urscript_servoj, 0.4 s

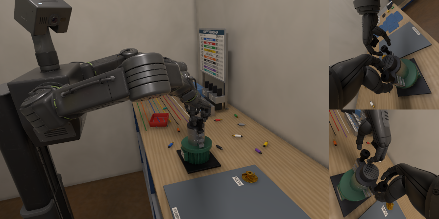R joints 110 31 -118 102 74 -44 55, 560 -56 220, -2 -1 -100, 89 45 -2, 35, tips 13 15 104, 20 63 105, 5 63 105, -8 33 53, -18 33 49. L joints 98 33 -104 88 108 -47 -20, 562 51 220, 0 3 -100, -37 93 3, 35, tips 12 -16 104, 20 -63 105, 5 -64 105, -8 -33 53, -18 -32 48. Torso joints 831. Base. Camera 285 -818 604, 17 91 -37, 97 -22 -9
servoj([1.9238, 0.5411, -2.0669, 1.7802, 1.2841, -0.7677, 0.9557]) # right
rq_move(144) # right
set_thumb([0.013, 0.015, 0.104]) # right
set_index([0.020, 0.063, 0.105]) # right
set_middle([0.005, 0.063, 0.105]) # right
set_ring([-0.008, 0.033, 0.053]) # right
set_little([-0.018, 0.033, 0.049]) # right
servoj([1.7103, 0.5810, -1.8068, 1.5390, 1.8907, -0.8202, -0.3554]) # left
rq_move(144) # left
set_thumb([0.012, -0.016, 0.104]) # left
set_index([0.020, -0.063, 0.105]) # left
set_middle([0.005, -0.064, 0.105]) # left
set_ring([-0.008, -0.033, 0.053]) # left
set_little([-0.018, -0.032, 0.048]) # left
set_torso([0.831])
set_base([0.000, 0.000, 0.0000])

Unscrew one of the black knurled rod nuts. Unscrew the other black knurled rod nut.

servoj([1.9354, 0.3911, -2.0625, 1.7812, 1.1462, -1.1612, 1.6960]) # right
rq_move(230) # right
set_thumb([0.014, 0.032, 0.101]) # right
set_index([0.020, 0.054, 0.104]) # right
set_middle([0.006, 0.053, 0.103]) # right
set_ring([-0.009, 0.034, 0.053]) # right
set_little([-0.017, 0.033, 0.048]) # right
servoj([1.5622, 0.4421, -1.6003, 1.1893, 2.1669, -1.2494, -1.1893]) # left
rq_move(222) # left
set_thumb([0.013, -0.026, 0.103]) # left
set_index([0.019, -0.057, 0.105]) # left
set_middle([0.005, -0.058, 0.104]) # left
set_ring([-0.008, -0.033, 0.055]) # left
set_little([-0.017, -0.033, 0.050]) # left
set_torso([0.832])
set_base([0.000, 0.000, -0.0001])
